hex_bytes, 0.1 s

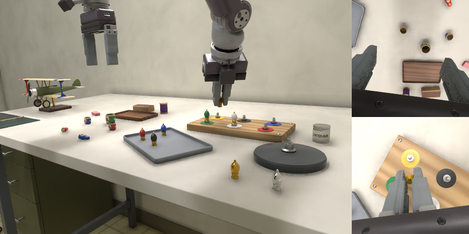R 109 110 695, -2 86 50, 100 0 5, 12. L -197 -1 738, 0 100 0, -71 0 71, 94. Camera 188, -1 21 98, 100 4 0

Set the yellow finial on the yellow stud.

8027FF80A800800800FF2800800800800800800000
